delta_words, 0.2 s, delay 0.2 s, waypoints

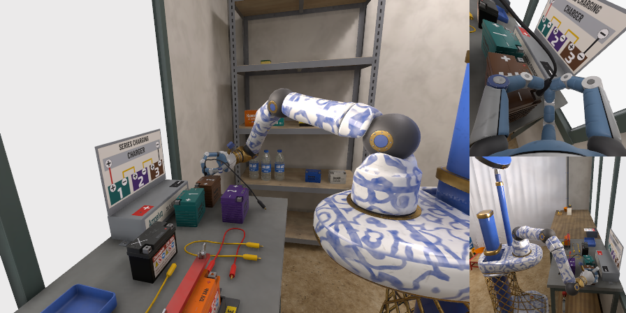R -135 283 885, -78 12 -61, -62 -4 79, 6, tips 0 -14 130, 8 6 130, -5 6 131. Base. Camera 393, -1 26 97, 100 4 0

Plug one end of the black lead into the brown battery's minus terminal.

R right 1 down 7 away 1 tipnear 1 tipleft 1 close 3t500520483i486484483m508484488
